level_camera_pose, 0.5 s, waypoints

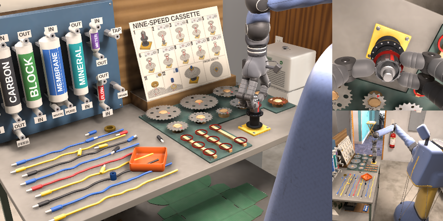R 272 606 1368, 0 100 0, -65 0 -76, 30, tips 0 -28 159, 15 25 160, -15 25 160. Camera 1521, -2 41 91, 100 5 0
R568652592500600500435500424030t500500500i500500500m500500500

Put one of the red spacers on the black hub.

R568655592501600499435500424015t500503499i500498499m500499500
